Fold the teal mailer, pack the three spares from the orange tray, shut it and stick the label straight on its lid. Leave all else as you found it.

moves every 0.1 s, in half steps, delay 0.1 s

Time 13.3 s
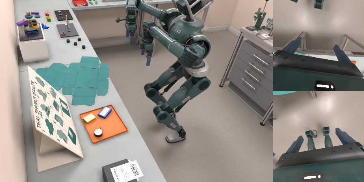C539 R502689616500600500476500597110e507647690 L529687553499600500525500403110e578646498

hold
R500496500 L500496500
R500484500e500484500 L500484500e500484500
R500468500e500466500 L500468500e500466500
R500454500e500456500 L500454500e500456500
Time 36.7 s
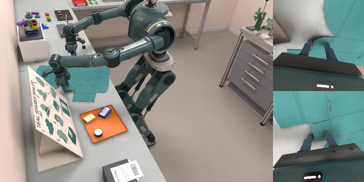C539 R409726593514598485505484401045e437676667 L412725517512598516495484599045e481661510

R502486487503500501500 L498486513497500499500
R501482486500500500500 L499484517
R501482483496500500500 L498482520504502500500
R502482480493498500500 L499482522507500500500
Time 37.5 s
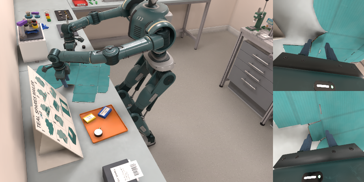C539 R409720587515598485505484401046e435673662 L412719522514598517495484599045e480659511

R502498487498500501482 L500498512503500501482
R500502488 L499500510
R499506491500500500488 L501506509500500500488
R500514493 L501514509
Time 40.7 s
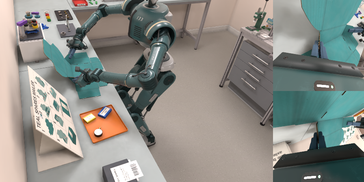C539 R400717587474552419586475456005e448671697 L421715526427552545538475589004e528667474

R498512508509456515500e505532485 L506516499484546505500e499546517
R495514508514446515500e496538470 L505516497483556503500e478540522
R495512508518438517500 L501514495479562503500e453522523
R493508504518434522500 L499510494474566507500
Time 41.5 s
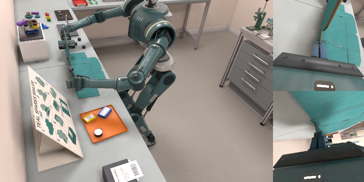C539 R399719590526558423593506536002e442677679 L422718524471559575595506532002e512676484

R500500496502446546500 L496500505474556534500
R500500496504450549500 L497500507470552535500
R502500496503456556500 L501500509465544539500
R507500496501464560500 L505500509463536543500
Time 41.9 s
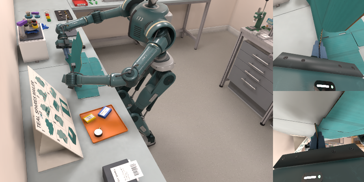C539 R399719589533566433570531565002e439676674 L421718524482567572595532495002e506674487

R511500498499472564500 L511502510462528549500
R514500501495480569500 L512504512463520555500
R517504501489486567500 L513508511467514557500
R518508503485490565500 L518510510471512557500
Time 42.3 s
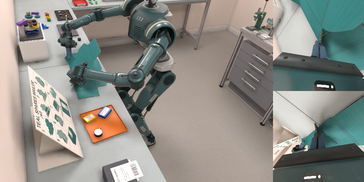C539 R402719589507575434530561573002e443675685 L424718526463575555569562463002e518673480

R515506502487492548500 L515508510479508543500
R509502499493494523500 L509506507492506519500
R501502497
hold
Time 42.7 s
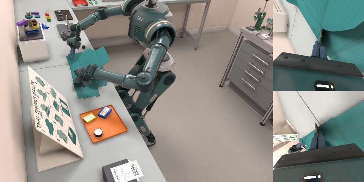C539 R404719590494572431514569571002e447675692 L426718527450571549555570455002e525674478

hold
R493500497502500485500 L496504500508500486500
R487498494507502458500 L489502497520498460500
R482496494509506441500 L482498494530494445500
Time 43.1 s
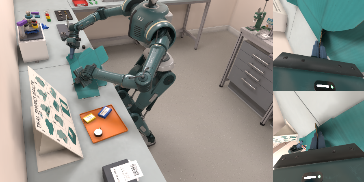C539 R403719590500574432521566572002e446675690 L425718527455573552561567458002e524674478

R482496494507512435500 L485498495537488441500
R485500498503520435500 L488500496539480444500
R487500498502528438500 L490502495537472450500
R490502499501534443500 L493502497536464455500
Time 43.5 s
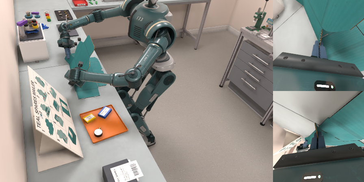C539 R400719589527570434557544569002e440675678 L422718525478570568588544483002e510674484

R495502499501542451500 L496504498531456458500
R500502500500552458500 L498502501527450463500e523504488
R503500501502558464500 L502502503521444469500
R507500500504562472500 L507502508515438475500
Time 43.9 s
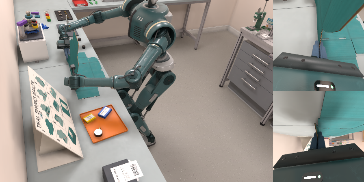C539 R399719590526561425589516544002e441677678 L422718524472561574596517523002e511675485

R512500500506564480500e526484566 L510504508508436479500
R515502498506562487500 L509502511501438483500
R514502496508556493500 L509502511499442487500
R514502496510550494500 L509504511496448489500e521454476
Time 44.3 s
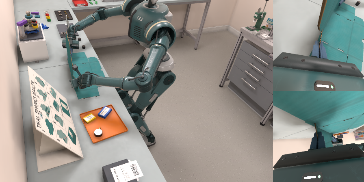C539 R401719590498560420600501499002e447675691 L423718525448561560576502565002e524674478

R514502496516542495500 L509506511492456486500e499446482
R514504496519536496500e493486500 L509506511487462482500e486456492
R511504496521534497500 L509508511486464480500e478480502
R510504497525532494500 L507508512485458479500e470496509
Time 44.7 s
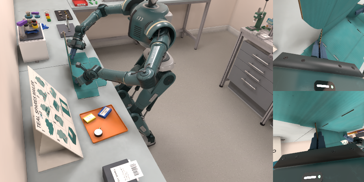C539 R403720590477567430594498467002e447670696 L425718527437568538550498587002e526665474

R510504497525530492500 L508508514486450476500e459510518
R507504496522522494500 L505508516489444478500
R503504498517514497500 L503508517492438484500
R502504499513508499500 L501508518494434490500
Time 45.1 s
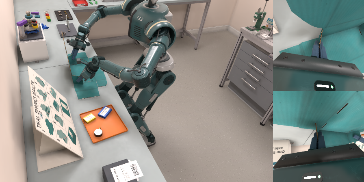C539 R405720589468577445585497447002e445672692 L426718530437577509511498599002e520667477

R502504499513506499500 L500508519497434490500
R503506501512504500500 L497508518497434490500
R501506502510502501500 L494508518499434491500e424522567
L491508517501434495500e428512567
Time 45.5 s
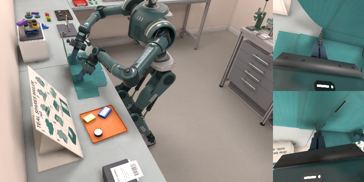C539 R405719589467579448582497442002e444672689 L426718534444579476461500592002e506674487

R499508503511498503500 L489510516502432496500e426492568
L488510514503432498500e429472564
L485508514506432499500e435462563
L483508510507432500500e441460566
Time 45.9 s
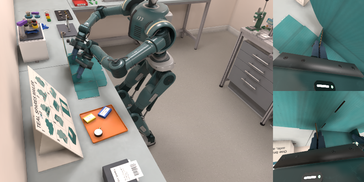C539 R405719589466579449581497442002e444672689 L424718537464579451421502561002e490672501

L481506507505432501500e450460565
R504512500509520499500 L489506502507472503500e477460521
R510512494509548499500 L504504495507528503500e514468457
R512508488508566498500 L514504489508562502500
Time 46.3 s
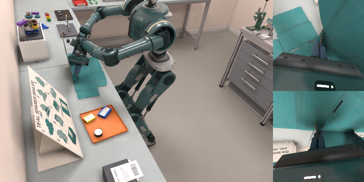C539 R406719588458579456571498429002e443675686 L422719538477579444409502541002e480662511

R511506487505570497500 L515506486507570500500
R507506484505570497500 L514506485507570500500
R506504482503572498500 L513506483506570499500
R503506482502572496500e484508400 L512508481505570497500
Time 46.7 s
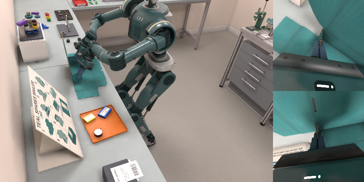C539 R408720585443580481532500405002e441681673 L425718536454580462437501577002e488658498

R502506480500570496500e477480404 L509508480503570498500
R498506480497570495500e478466406 L506508480501570497500
R495506480497572495500e485462409 L505510478501570497500
R493508481495572496500e491460412 L504510479498570497500
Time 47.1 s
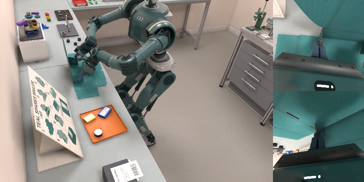C539 R409719581441580514480502402002e437679651 L426718532441580492484499599002e503654483

R491508482493568497500e498460422 L504512479497570495500
R492504491493530492500e489454469 L501508486497546490500e519480489
R498502504493474485500e476448533 L499506494498510485500e490490503
R499500514493442481500 L498504501499490479500
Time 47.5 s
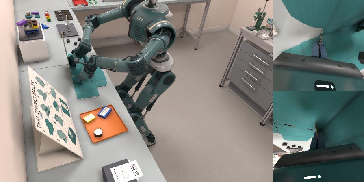C539 R408720579450580533451505413002e436669635 L426718529443581516523497597002e513649477

R499500517494434478500 L498504501498484478500
R496500516494432478500 L498504501498484478500
R493500516493432476500 L497504499499484479500
R491500517491434477500 L497504499499486479500
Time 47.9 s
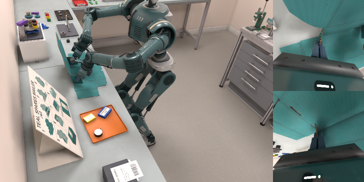C539 R408718582453588506499507400002e432662651 L425717530453587512510491599002e509647479

R490500515491434477500 L496504500498486480500
R488500514490434476500 L496504500498484480500
R486502515488434477500 L496504500498484480500
R490502511491454485500 L497504499498490485500
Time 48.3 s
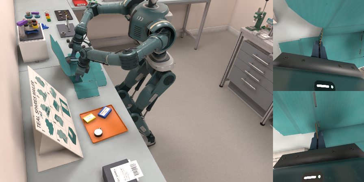C539 R405718585472594480546495412002e432660668 L424716530465593509497489599002e503646482

R496504505499480494500
hold
R500504500503498501500
R500504500503498501528 L502508499496502498528
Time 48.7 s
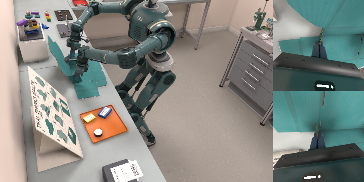C539 R405718586480594474558490419002e434660673 L424716530468594508493489599002e501645484

hold
hold
hold
hold
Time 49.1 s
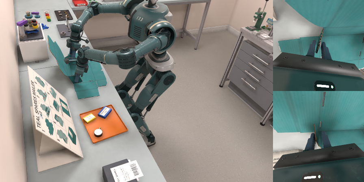C539 R405718586481595475559490419030e434660673 L424717530469595507493490599029e500645484

hold
R500498500500500500506 L499498498500500500506
R505468509 L510468497
R514428520500498500509 L524426493500500500509
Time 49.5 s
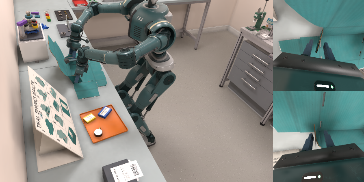C539 R405716587481595475559490419036e434659674 L425715530469595507494490599036e501644484

R524430528507476503500 L534428494493524500500
R528464527515444510500 L537464496483558499500e524474486
R527490526519424512500 L537490496479576496500e519484489
R527496526519418512500 L536494497479582496500e517488490
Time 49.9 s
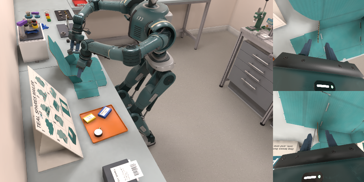C539 R410706592483596476579499438045e434654678 L432705529471596507521499598045e506639481

R527494526517418513500 L538494498480582498500e515488493
R529494525516418511500 L539494500480582498500
R529496525516416511500 L538494501483584499500
R531496524513416511500 L538496501485584498500
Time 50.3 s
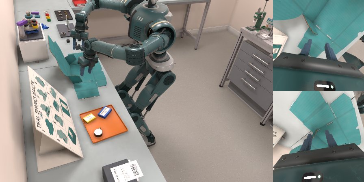C539 R416704598488597480599513504045e436650683 L441703529478597508579513561045e511636478

R532500523512416509500 L539500502485584498500
R533502520512418509500 L538502505486584499500
R534506517511418507500 L537506508487584498500
R535508516511416507500 L537508511489584497500e509496495
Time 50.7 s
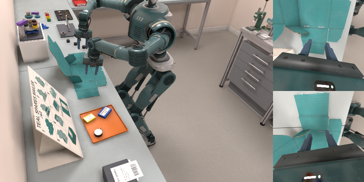C539 R423704602493598483581516556045e437650686 L448703530483598509598516509045e513636477

R534510514509416507500 L535510512490584499500e505498497
R535512512508416505500 L533512513490584499500e502500499
R536516509508416505500 L533514515492584498500e498502501
R535516507505416504500e499500498 L531514516495584499500e497504502
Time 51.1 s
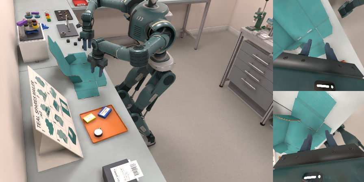C539 R431707605499599487524513596045e438650687 L457706533491599509580513441045e514637476

R535514507505416504500 L533514515497584499500
R535514507504416502500 L533516515497584499500
R524512504503440501500 L523512512497560499500
R508506502500474500500
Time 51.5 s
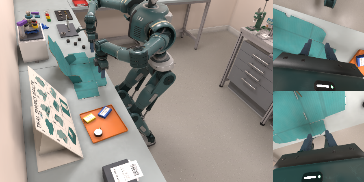C539 R438710607503599490471511595045e438650687 L463709536496599510539511408045e514638476

L500500500500504500500
hold
L500500500
hold
L500502500
R499518505 L501520495
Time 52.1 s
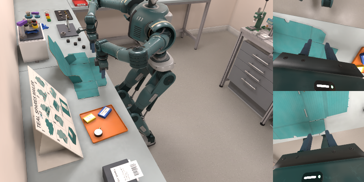C539 R438710607504599490466511593045e438650687 L463709536496599510534511407045e514638476

R496544509 L503544486500502500500
R496562509500502500500 L503560486
R497564507 L502564492e496522500
R499550503 L501550497
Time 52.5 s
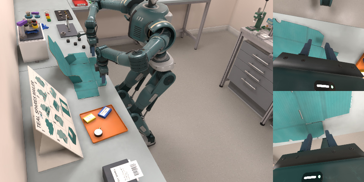C539 R437722609504599490467510594045e439655688 L464721534496599510533510406045e514643476

R500530500 L500530500
R500518500 L500518500
R500514500 L500516500
R500510500 L500512500
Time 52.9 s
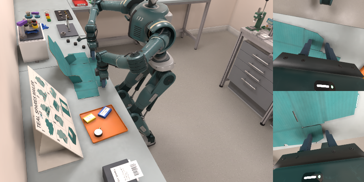C539 R437727609504599490467511594045e439657688 L464726534496599510533510406045e513645476

hold
hold
R501504495 L499502505
R503502489 L496500512
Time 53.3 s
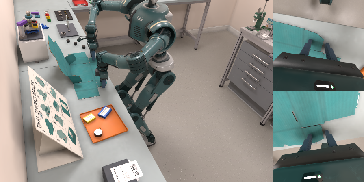C539 R438727609503600491467510594045e439658687 L464726534496600509533510406045e513646477

R505500485 L494500518
R507498484 L495500515
R503496489 L496496509
R502492492 L499492505
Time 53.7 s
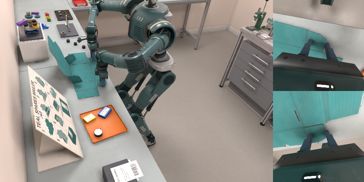C539 R438727607503600491467509594046e438658685 L463726536497600509534509406046e511646478

R502486492 L497486507
R505480492 L498480508
R504476491 L497476511
R504474488 L497474514
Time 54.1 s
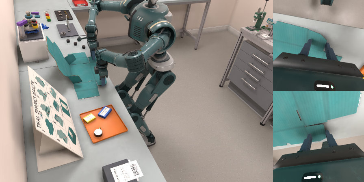C539 R438724606503600491467509594046e438657685 L463723536497600509534509406046e511645478

R507474484 L493472516
R507474484 L493474516
R501486495495500499500 L498486504505502501500
R496500509493500500500e509490523 L504500491507500503500
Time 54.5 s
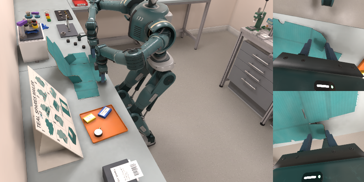C539 R439719604503600491467510594045e437655684 L462718538497600509533509406045e510642478

R495516519492500502500e515498528 L509516483504500507500
R498526520491500508500 L511528484503500512500
R501532513491502512500 L508532490500498516500
R504528502490504515500 L504530500499496517500
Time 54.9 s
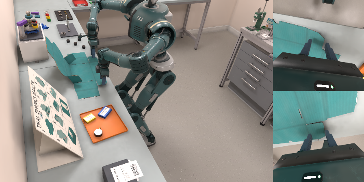C539 R438723608499599485467514593045e439655690 L464722535490599511533514407045e516644475

R507516491493502511500 L500518512498498513500
R510506485497500507500 L495504519498498508500
R507494484 L494492518
R507486484501500502500 L495486515498502501500
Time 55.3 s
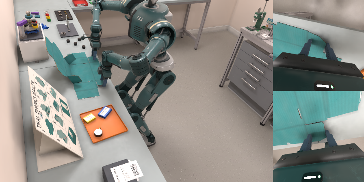C539 R439726607492598482467514593046e440658690 L464725537482598508534514407046e516647475

R508482481 L494482518
R508480479495498499500 L494480520505502501500
R509482476491498496500 L493480523508500502500
R511482475491498496500 L492482526508502502500
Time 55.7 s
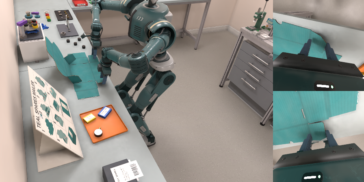C539 R440722605491598483467513594046e439656689 L463721538482598508534514407046e515645476

R507486477 L492488521
R506488480496500498491 L492488519505500501491e490490506
R505492485 L495492515
R503496489499500498481 L496496512501500502483
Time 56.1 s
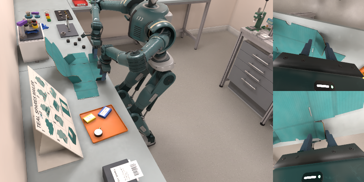C539 R442719601492598480467517593041e438656686 L462718543481598511533517407038e513644477

R504500491 L496500509
R504506491500500500487 L498506508500502500487
R503514493 L497512507
R501516495 L498516504
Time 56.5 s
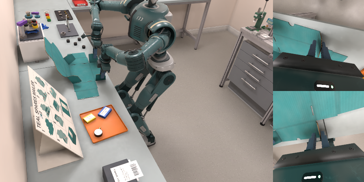C539 R442719599492598480467517593015e437656684 L461719545481598511532517407015e511643478

R501512497 L499512503
hold
hold
R500500500499500498485 L500500500500500500485
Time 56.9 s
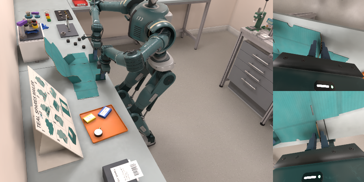C539 R442721598492598480467517593015e437658683 L461721545481598511532517407015e510645478

hold
hold
hold
hold
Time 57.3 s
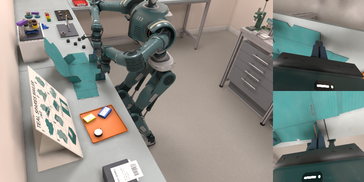C539 R442721598493598479468518593002e437658684 L461721545481597512533517407002e510645478

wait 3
R490494499510500473500 L492492495511500472500e495516503
R482484497515500444500 L485484490524498446500e483520510
R475484497514504431500 L481482488534496435500
R473486498509508429500 L479486489536492436500
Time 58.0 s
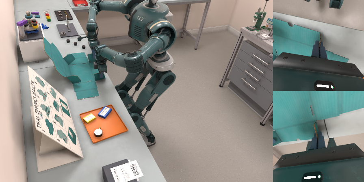C539 R440718598519597485473520594002e435657679 L459718544504597524538520410002e507648480

R473490498504514430500 L478490487541486440500
R473496498504520432500 L477494486541480445500
R471502499501532439500 L479500485540468450500
R472506500500544446500 L479504485534456456500
